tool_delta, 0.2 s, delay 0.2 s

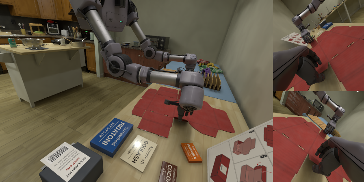R 250 371 504, 10 98 15, 36 -18 92, 30, tips 15 24 125, 22 68 126, 5 69 125, -13 69 122, -33 69 109. L 371 372 808, -4 98 -18, 37 18 91, 29, tips 15 -24 125, 22 -68 126, 5 -68 126, -13 -69 122, -33 -69 109. Base. Camera 1241, 3 44 90, 100 -7 0

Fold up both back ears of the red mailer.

R502551487478484495497t501503500i500500500m500499500r500500500l500501500 L502449486521483505498t500497500i500500500m500500499r500500500l500500500 B500500500
